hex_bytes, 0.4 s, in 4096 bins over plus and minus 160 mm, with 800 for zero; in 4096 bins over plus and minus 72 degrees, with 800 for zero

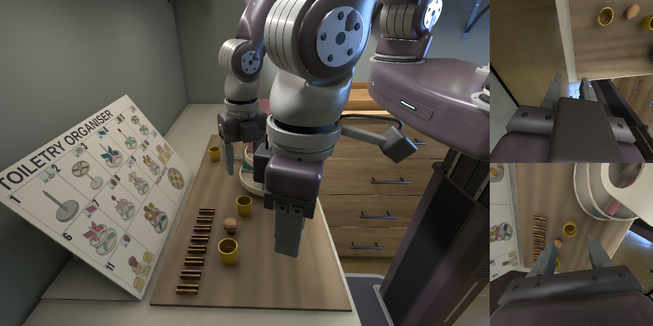R -8 293 470, 1 100 1, 93 -1 36, 59. L 54 239 218, 0 100 0, 34 0 94, 36. Base. Camera 449, -1 52 85, 100 2 0

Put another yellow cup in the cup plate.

7C77CFAD57FC7FA7606078008008008008008009DC800800800
